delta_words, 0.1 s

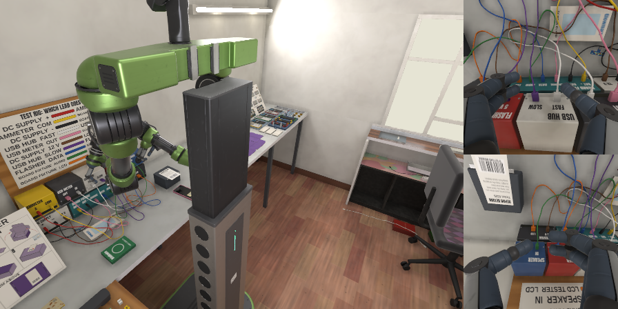R -462 721 1188, -27 96 12, -41 0 -91, 21, tips 0 -20 130, 12 19 130, -12 19 131. L -647 762 1045, 3 100 6, -67 7 -74, 63, tips 0 40 140, 12 -40 142, -12 -40 142. Base. Camera 1757, 1 50 86, 100 -2 0

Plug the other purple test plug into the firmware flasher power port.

R near 1 tipaway 0 open 1t500500500i500500500m500501500 L left 11 up 21 near 58 tipaway 3 ccw 5 tipleft 6 open 13t500508505i500492504m500493504 B500500500
